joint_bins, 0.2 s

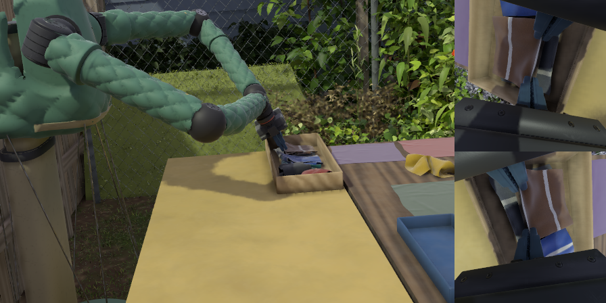R joints 62 15 -86 92 39 -72 -14, 790 164 50, 42 17 -89, 90 3 44, 2. L joints 90 49 -123 107 49 -41 -9, 786 251 50, 44 -14 -89, -90 -4 -44, 3. Torso joints 786. Base. Camera 704 -2096 679, -5 96 -27, 100 3 -8

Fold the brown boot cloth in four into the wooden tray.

128 128 128 128 130 127 128 10 129 128 127 128 133 127 125 0 128 128 128 128
